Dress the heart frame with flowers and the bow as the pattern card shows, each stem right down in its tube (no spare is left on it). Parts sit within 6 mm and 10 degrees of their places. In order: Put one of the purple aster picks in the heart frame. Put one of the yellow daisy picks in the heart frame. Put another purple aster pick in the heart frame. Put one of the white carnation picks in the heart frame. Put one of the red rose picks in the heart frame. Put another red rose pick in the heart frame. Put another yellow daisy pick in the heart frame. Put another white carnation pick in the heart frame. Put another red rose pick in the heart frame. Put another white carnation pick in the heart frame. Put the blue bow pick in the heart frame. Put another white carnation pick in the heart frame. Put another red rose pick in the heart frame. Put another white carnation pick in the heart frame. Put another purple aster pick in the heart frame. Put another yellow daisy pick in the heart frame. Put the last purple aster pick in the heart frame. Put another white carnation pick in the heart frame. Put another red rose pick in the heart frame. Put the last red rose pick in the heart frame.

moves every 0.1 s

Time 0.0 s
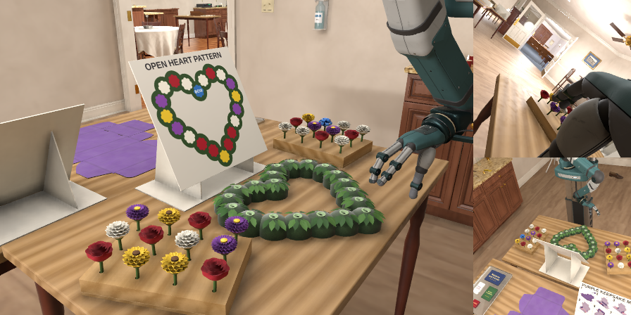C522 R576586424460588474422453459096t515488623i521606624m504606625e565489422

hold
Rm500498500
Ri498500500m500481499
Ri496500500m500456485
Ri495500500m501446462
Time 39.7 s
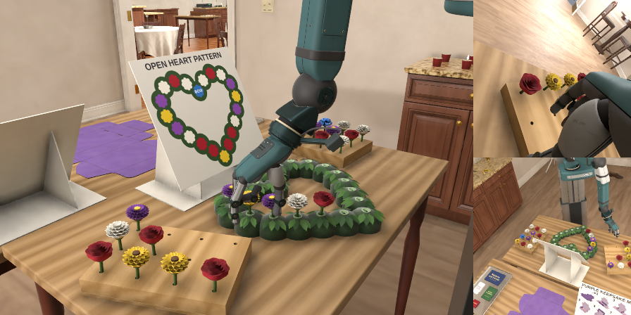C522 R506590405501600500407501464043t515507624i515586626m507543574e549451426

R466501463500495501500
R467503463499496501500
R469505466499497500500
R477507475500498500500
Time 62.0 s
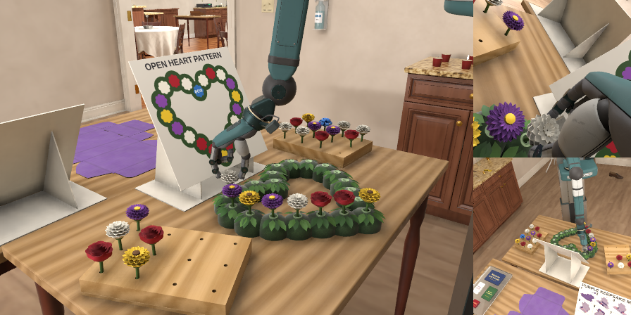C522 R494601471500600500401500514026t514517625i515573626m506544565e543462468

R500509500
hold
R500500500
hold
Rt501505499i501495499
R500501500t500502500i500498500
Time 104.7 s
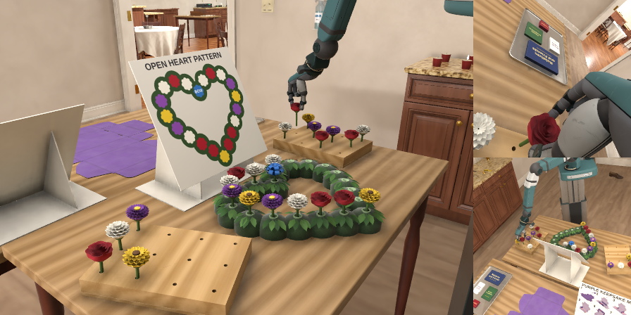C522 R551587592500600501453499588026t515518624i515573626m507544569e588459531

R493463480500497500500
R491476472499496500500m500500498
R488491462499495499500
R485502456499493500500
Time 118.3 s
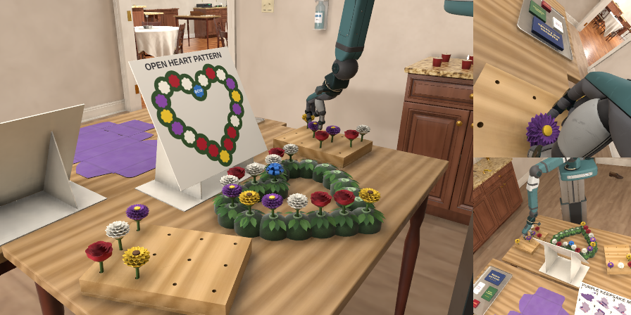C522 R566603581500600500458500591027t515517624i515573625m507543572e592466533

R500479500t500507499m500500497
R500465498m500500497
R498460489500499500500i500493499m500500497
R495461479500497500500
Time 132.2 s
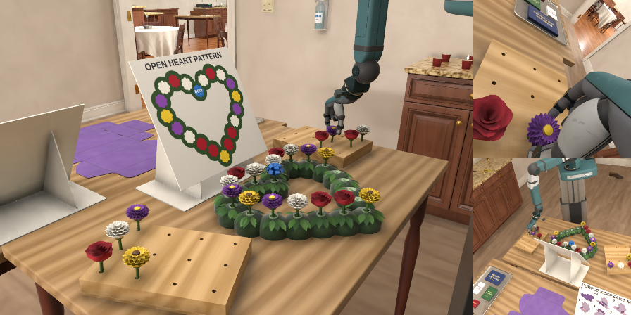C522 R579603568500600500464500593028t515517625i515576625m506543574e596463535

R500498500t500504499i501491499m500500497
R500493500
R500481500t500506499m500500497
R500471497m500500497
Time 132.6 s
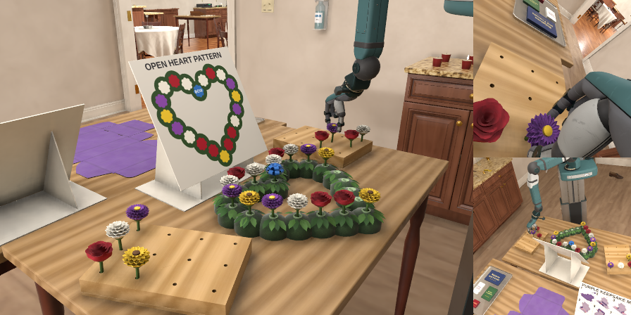C522 R579599569500600500464500593027t515516624i515573625m506544571e596459535

R498472487500498500500m500500497
R495478475500496500500m500500497
R493483463500495500500
R492485455500494500500m500500497
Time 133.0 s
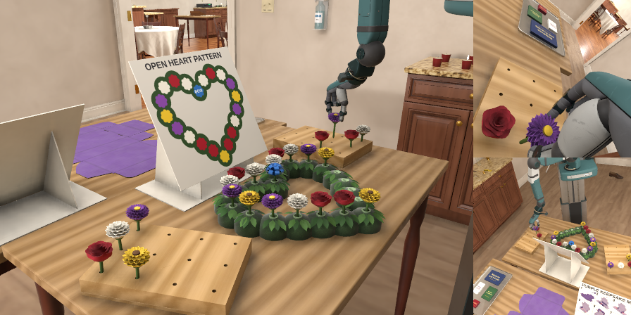C522 R577589558500600500459500591027t515517624i515573625m507544568e593448533

R491485451500492500500
R491486451500492500500
R490487451499491500500
R490489450499490500500
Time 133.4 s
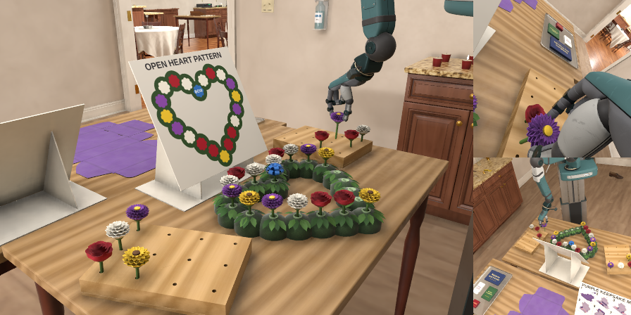C522 R574582537500600500448500586027t515517624i515573625m507544565e585443527

R490489449500489500500
R490491450500489500500
R491496453499489500500
R492503457499489500500
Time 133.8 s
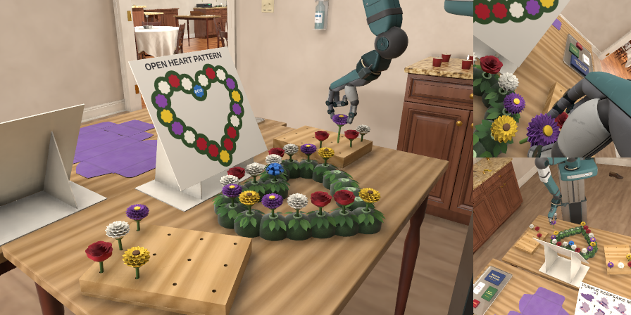C522 R571579516500600500435500576027t515517624i515573625m507544565e574443519

R493518466500490500500
R494530475500493500500
R496530485499496500500
R498522493
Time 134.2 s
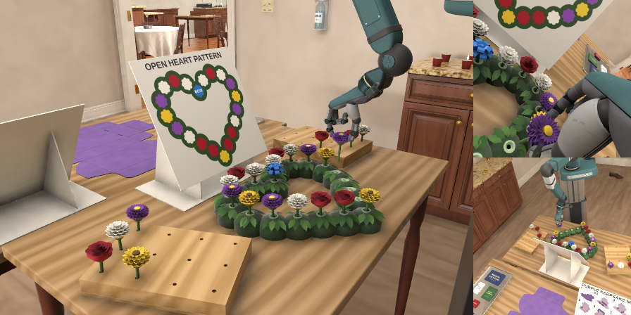C522 R569589506500600500427500568027t515517624i515573625m507544565e565456514

R500511497
R500503499
hold
hold
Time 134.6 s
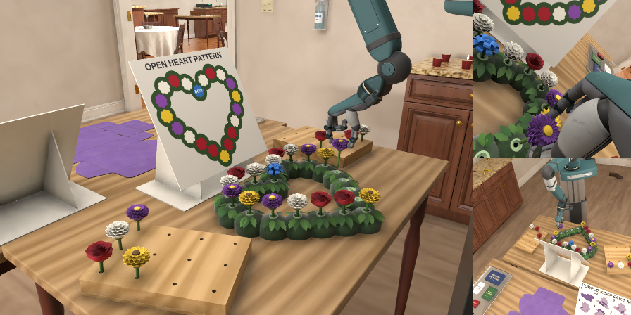C522 R569592505500600500427500568027t515517624i515573625m507544565e565459514

R500505500501499500500t501506499m500501500
R500510500
R499517500
R499521500
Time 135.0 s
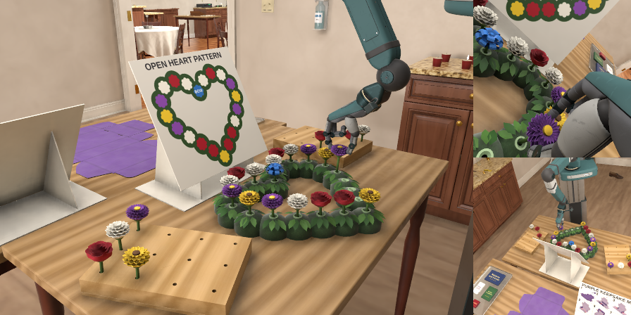C522 R568597505500600500426500567027t516517624i515573625m507544565e564464514

R500520500
R500516501
R500509501
R500503500
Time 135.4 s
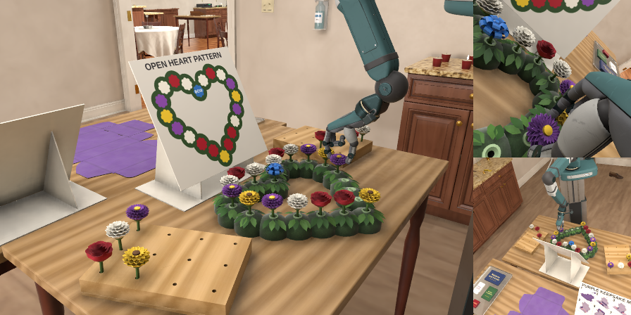C522 R568603505500600500426500567027t516517624i515573625m507545565e565470513

hold
hold
Rt500503500i500497500
R500501500t500500501i500499500
R500500500t500498500i500502500
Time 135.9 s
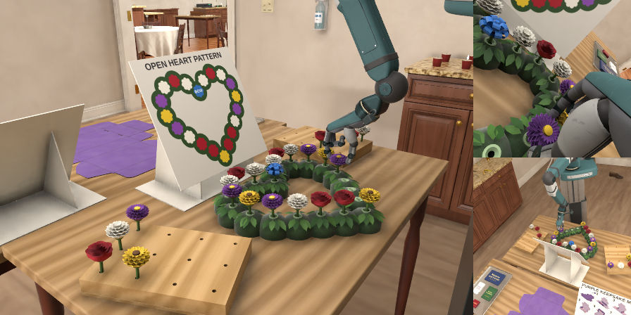C522 R568603505500600500426500567028t515516625i515573625m507545565e565471513

R500497499t500496500i500504500
R502489498t500490500i500513500m500500502
R504481499500501500500t500492500i500511500m500499505
R507478506500504500500t500496500m500500506
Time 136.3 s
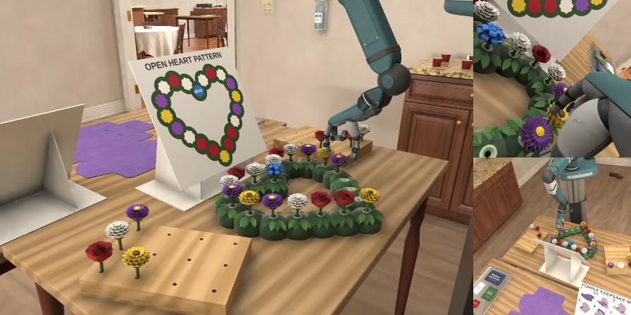C522 R570597505500600500427500568042t515507624i515585626m507544569e565467514

R510479516500507500500m500500505
R515483529500511500500m500500504
R521488539500515500500
R524493545500516500500
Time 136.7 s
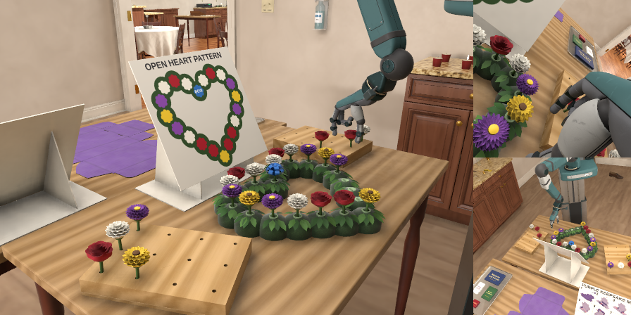C522 R577591518499600500441500581043t515507624i515586625m507544574e575457523

R525497546500516500500
R526498546500515499500
R527499546500514499500
R527499547500513500500
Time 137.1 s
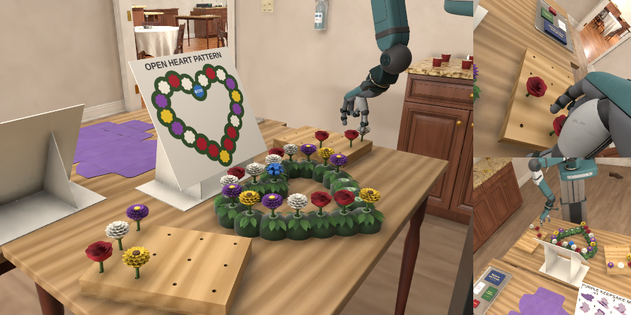C522 R587590538500600500460500592043t515507624i515586625m507544574e591452533

R527500547500512500500
R527501546501511500500
R527501546501510500500
R526503546500509500500
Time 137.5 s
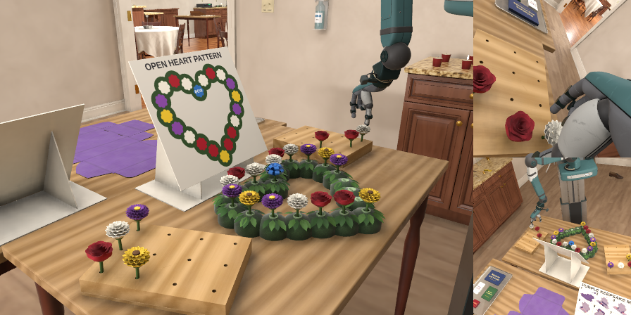C522 R598591559500600500476500597043t515507624i515586625m507544574e605450538

R525505542500508500500
R519507531500506500500
R513508520500504500500
R507505509
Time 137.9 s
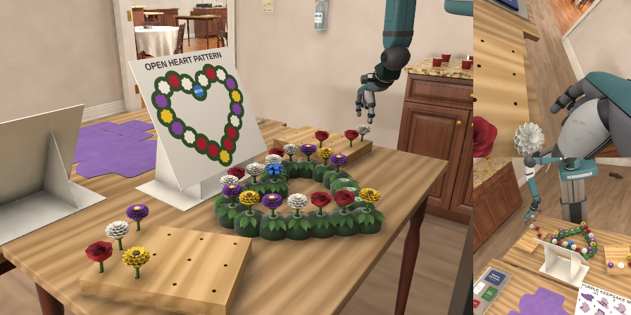C522 R605594571500600499484500599043t515507624i515586625m507544574e613453540

hold
R501500500
hold
R500501500t500504500i500495500
R499509498501499500500
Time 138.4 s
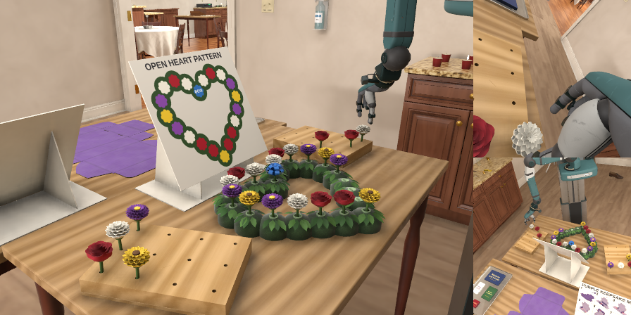C522 R605594571500600500484500599041t515508624i515585625m507544574e614454540

R498517497t500504500i500495500
R498519498500499500500t500504500i500495500
R499516499i500495500
R500511499t500503500i500495500
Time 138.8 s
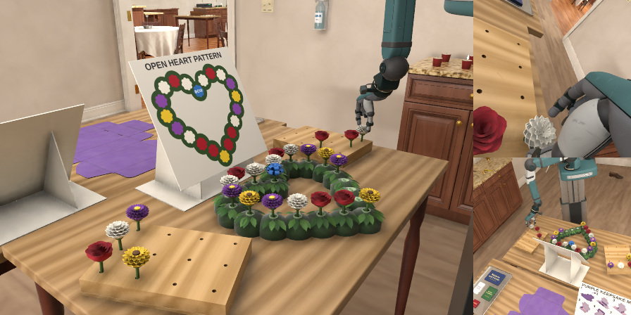C522 R604602570500600500483500599033t515513624i515578625m507544574e613461540

R500506499t500504500i500495500
Rt500504500i500495500
Rt500504500i500495500
Rt500502500i500497500
Rt500506499i501494499m500500498
